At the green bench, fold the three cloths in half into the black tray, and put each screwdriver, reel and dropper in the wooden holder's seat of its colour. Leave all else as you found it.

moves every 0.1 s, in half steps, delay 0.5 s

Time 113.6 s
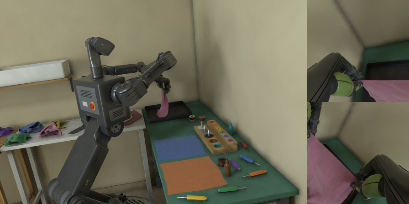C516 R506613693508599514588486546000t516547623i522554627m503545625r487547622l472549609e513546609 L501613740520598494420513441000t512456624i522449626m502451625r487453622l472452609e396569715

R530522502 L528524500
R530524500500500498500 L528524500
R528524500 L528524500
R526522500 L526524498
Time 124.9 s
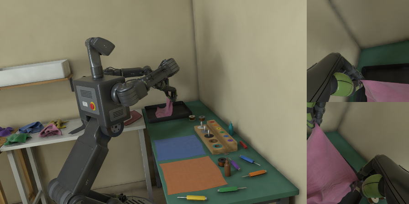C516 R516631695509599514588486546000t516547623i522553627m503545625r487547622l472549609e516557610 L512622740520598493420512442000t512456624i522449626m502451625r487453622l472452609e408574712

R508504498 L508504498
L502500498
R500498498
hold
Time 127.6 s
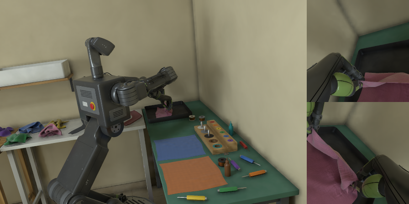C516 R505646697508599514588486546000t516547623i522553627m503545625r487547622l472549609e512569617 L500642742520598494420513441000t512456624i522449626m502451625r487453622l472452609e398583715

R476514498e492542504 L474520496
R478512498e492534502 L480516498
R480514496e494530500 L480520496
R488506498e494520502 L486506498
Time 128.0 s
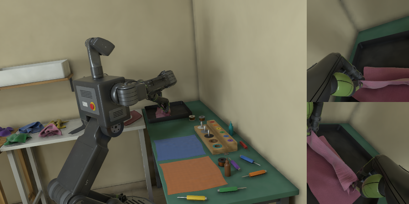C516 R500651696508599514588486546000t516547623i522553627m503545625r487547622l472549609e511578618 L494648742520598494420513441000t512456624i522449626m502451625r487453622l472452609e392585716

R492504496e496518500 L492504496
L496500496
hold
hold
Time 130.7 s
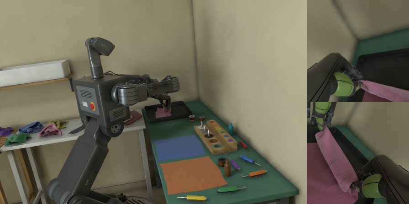C516 R506644697509599514588486546000t516547623i522553627m503545625r487547622l472549609e516582613 L508637742520598493420513442000t512456624i522449626m502451625r487453622l472452609e404581714

R522496498 L532490498
R516496498 L522492498
R510496498 L512494498
L504496496500498500500
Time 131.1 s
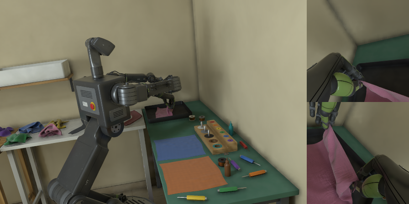C516 R513643697508599514588486546000t516547623i522553627m503545625r487547622l472549609e518581611 L518635743520598493419513442000t512456624i522449626m502451625r487453622l472452609e417581709

hold
hold
hold
hold
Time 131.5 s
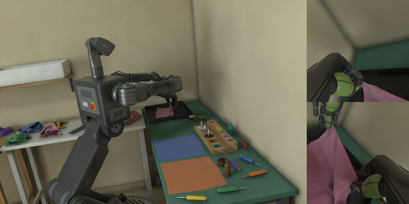C516 R517643697508599514588486546000t516547623i522553627m503545625r487547622l472549609e519581610 L524634743520598493419513442000t512456624i522449626m502451625r487453622l472452609e423581706

R496500498 L496498498
R492500498 L490500498502500498500
R486502498502500496500 L482504496
R480502496502500494500 L476508496502500498500
R474504496502500494500 L472510494504500498500
R472504496502500494500 L470512494504500496500
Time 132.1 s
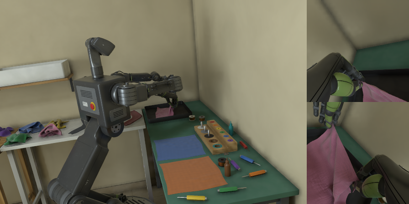C516 R517643697509599514588486546000t516547623i522553627m503545625r487547622l472549609e519581610 L524634743520598493420513441000t512456624i522449626m502451625r487453622l472452609e423581705

R472506494502500494500 L468512494504500496500
R472506496504500492500 L468512496504500498500
R472506496504500492500 L468512496504500498500
R470504496504500494500 L468514494502502496500
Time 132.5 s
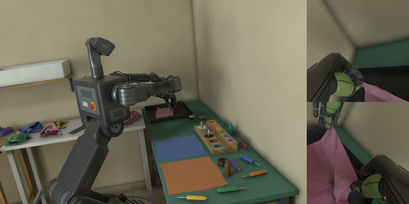C516 R514644697511598515587483546000t516547623i522553627m503545625r487547622l472549609e518582611 L520636743522597495420515441000t512456624i522449626m502451625r487453622l472452609e417582709

R472506494502500494500 L470516494502500496500
R474508494502500494500 L472516496504500498500
R474510496502500494500 L472516496504500498500
R476510496502500494500 L472518496
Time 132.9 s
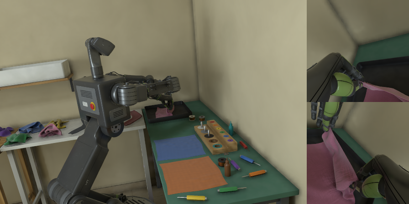C516 R508646697516597517586478545000t516547623i522553627m503545625r487547622l472549609e516583613 L514638743524597498421518442000t512456624i522449626m502451625r487453622l472452609e410582711

R474510496502500494500e484522510 L472520496502500498500
R474512496502500494500e484528508 L472518496504500498500
R474512496504500494500e482530508 L472520496504500498500
R476510496e484526506 L474518496
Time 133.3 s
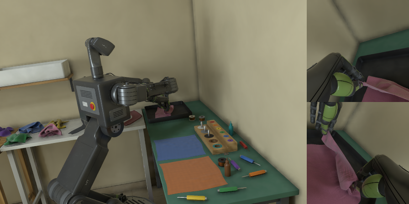C516 R502647697520596519585473545000t516547623i522553627m503545625r487547622l472549609e513584616 L507642742526596500421522442000t512456624i522449626m502451625r487453622l472452609e403584714

R474512496502500496500e482528506 L474520494502500498500
R474512496502500494500e480530506 L472520496504500496500
R478510496502500494500e482526506 L474516496
R480508498502500496500e484524504 L480512496502500498500
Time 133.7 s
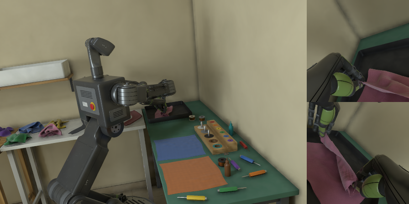C516 R497650696525595520584469544000t516547623i522553627m503545625r487547622l472549609e509589619 L501647742528596502422524443000t512456624i522449626m502451625r487453622l472452609e396587715

R486504498e488524500 L486510496
R494502496502500498500e492516500 L492504498
R498502496e496508500 L496502498
Re498504500
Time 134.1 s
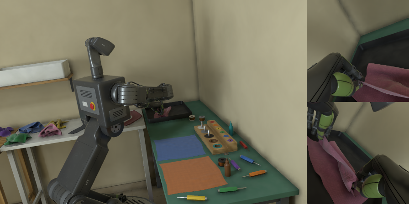C516 R491653696528593521583465544000t516547623i522553627m503545625r487547622l472549609e505595620 L495652742530595504422527443000t512456624i522449626m502451625r487453622l472452609e390590715

hold
L500496496
hold
hold
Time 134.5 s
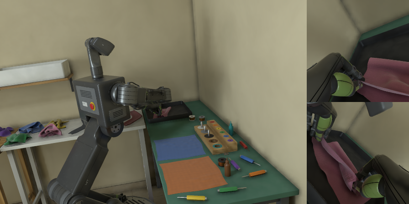C516 R489655696531593522582463543000t516547623i522553627m503545625r487547622l472549609e503599620 L492654742531595505422528443000t512456624i522449626m502451625r487453622l472452609e387592715

hold
R498496498
R496496498498500502500 L496498498
R492496496496502504500 L492498496502500500500
R488496496496502506500 L490496496
R484498496496504508500 L488496496502500500500
R484498498494504510500 L486498496502500502500
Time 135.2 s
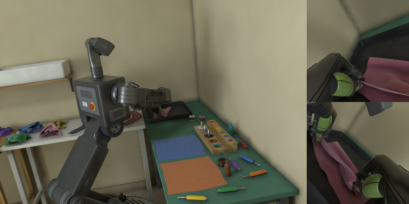C516 R488655696531593522582462543000t516547623i522553627m503545625r487547622l472549609e503600620 L492655742531595505422528443000t512456624i522449626m502451625r487453622l472452609e387593715

R484496498494504510500 L486498494502498502500
R486496496494504510500 L486498496
R486496496494504508500 L486498496502500502500
R488496496496502506500 L488498496
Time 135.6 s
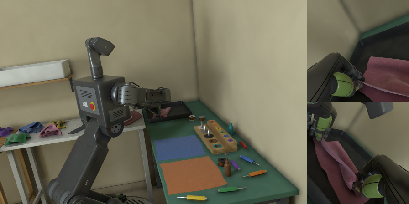C516 R487655696528594520584466543000t516547623i522553627m503545625r487547622l472549609e502600621 L490655741530595506422528444000t512456624i522449626m502451625r487453622l472452609e385593715

R490498498498502506500 L494498494502500500500
R494498498 L496498496
hold
hold
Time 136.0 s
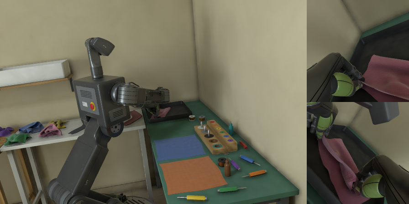C516 R483655695521597515587474542000t516547623i522554627m503545625r487547622l472549609e500600622 L487655741530595507423528443000t512456624i522449626m502451625r487453622l472452609e382593715

hold
hold
Rt505534478i496474488 Lt508462478m503510495l500499500
R502494498t503522488i497482492m501498497r499506500l499505501 L500494498t506475487i498515493m502504497r500494501l498494501
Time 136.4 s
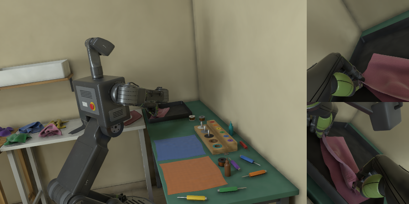C516 R481655695518598512589479541000t516547623i522554627m503545625r487547622l472549609e499600622 L485655741529595508422528444000t512456624i522449626m502451625r487453622l472452609e381593715

Rt500496499i499501498m501513500r500513500l499514501 Lt504501498i500494500m502489500r500486501l498484501
R500494496t498479501i497516499m500525502r499520500l500521500 L500494498t503520501i500482500m501481501r500478500l500478500
R500494496t497475501i496517499m501519501r501514500l501515499 Lt503525501i500481500m501481501l501484499
R500492498t499479501i497515499m501514500r501510500l501507499 L498494496t501522501i499484499m501488500r500489499l501492499
R500492498t500492501i499506500m501505500r501505500l501505499 L498494496t500508500i500494499l501496500
R500494498t500499500i499501500 L500494498m501499500
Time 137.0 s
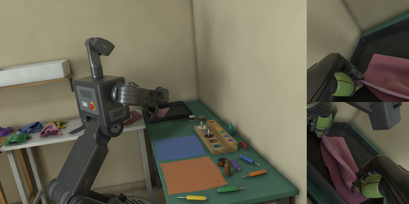C516 R481654695518598512589479541000t518547623i526552626m503545624r487550622l471552610e499600622 L485654741529595508423529444000t512455623i521448626m502449625r487449622l471448610e380593715

R502494498 L500494498t500498500l501498500
R502494498t500501500i500499500 L500494496m500501500
R500494498
R500494498 L500494498
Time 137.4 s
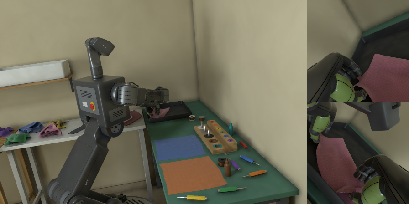C516 R481653695518598512589479541033t515522624i521571625m504569625r488569622l472570609e500599622 L485654741529595508423529444035t515479624i521429625m504428625r487429622l471428609e380593715

hold
hold
L500498496
hold
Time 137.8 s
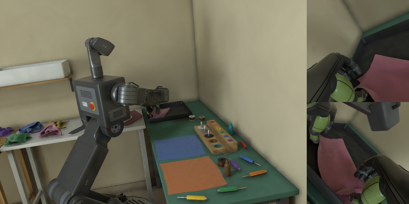C516 R481653695518598512589479541033t515523624i521570625m504570625r488570622l472573609e500599622 L485653741529595508422528444034t515478624i521428625m504428625r487428621l473426609e380592715

R500496496
R500494496 L500494498
R500490496 L500488498
R500482496 L498480498
R500474496 L498474498
R500468496 L498468498
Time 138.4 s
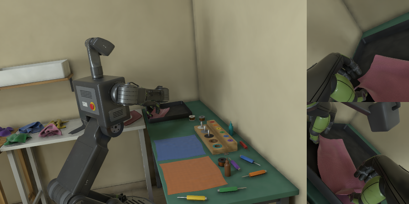C516 R481652695518598512589479541033t515523624i521570625m504570625r488570622l472573609e500598622 L485653741529595508423529444034t515478624i521428625m504429625r487428621l473426609e380592715

R500464496 L498464496
R502462494498500502500 L498462496500500502500
R504462490 L496462494500500504500e500470504
R508458486498496504500e520460496 L498458490500502506500
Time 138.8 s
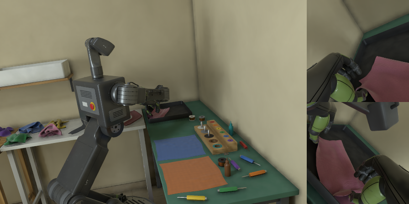C516 R481649695518598512589479541033t515523624i521570625m504570625r488570622l472573609e501597622 L485650741529595508423529444034t515478624i521428625m504429625r487428621l473426609e380591715

R512458480496494506500 L500454486498502510500
R518456474494494506500 L500454482498502512500
R520454470492492508500e534452480 L500452478498502514500
R522454470490492510500e538426476 L500452478498502518500
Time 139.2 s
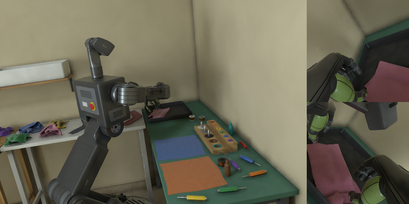C516 R481642695517598512589480541033t515523624i521570625m504570625r488570622l472573609e502593623 L485643741528596508422528443034t515478624i521428625m504429625r487428621l473426609e378587716

R522454468490492510500e534438474 L500452478498502518500
R518458470492492508500 L498456478496502516500
R516462476494494508500 L500460482498502512500
R512476482496496506500 L500476486498502510500
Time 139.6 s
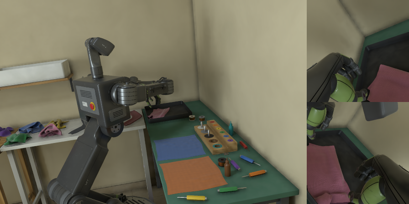C516 R484633690512599509588485546033t515523624i521570625m504570625r488570622l472573609e508586620 L484634738521598507420521444034t515478624i521428625m504429625r487428621l473426609e379580717

R506482488498496502500 L500482490
R502492494498498502500 L500490496500500502500
hold
hold
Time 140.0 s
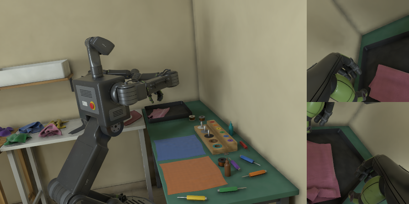C516 R488623684505600504585493552033t515523624i521570625m504570625r488570622l472573609e516574614 L483624733509600504417510445034t515478624i521428625m504429625r487428621l473426609e382572717

hold
L500496496
R500498496 L500498496
L502502496
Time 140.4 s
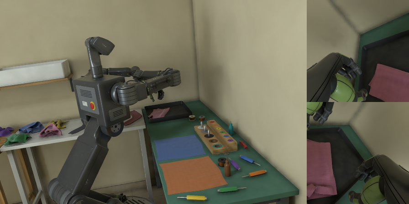C516 R489620682503600502584497554033t515523624i521570625m504570625r488570622l472573609e518572611 L483622732505600503416506446034t515478624i521428625m504429625r487428621l473426609e384570717

R500498494 L506510496
R500498490 L512522494498500502500
R502498488 L518534492498502504500
R502498486 L524542490498502504500
R500498484 L526548490498502504500
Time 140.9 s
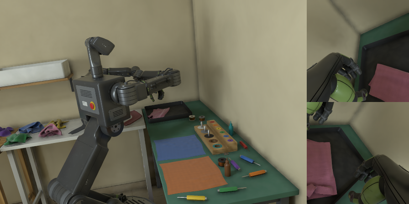C516 R489621682503600502584497554033t515523624i521570625m504570625r488570622l472573609e518572611 L483622732505600503416506446034t515478624i521428625m504429625r487428621l473426609e384570717

R500498484 L528550488498502504500
R502498484 L526550488498502504500
R502498484 L524546490498502502500
R500498484 L522544492498502502500
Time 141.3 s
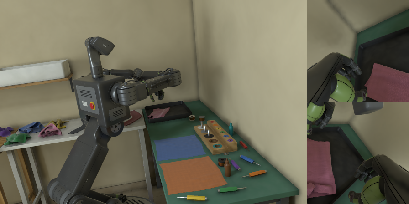C516 R490621680503600502584497554033t515523624i521570625m504570625r488570622l472573609e519572610 L486628731503600502416504446034t515478624i521428625m504429625r487428621l473426609e388571717

R500498486 L516540492
R500498490 L512536492500500502500
R500498490 L508532494
R500498490 L506528494
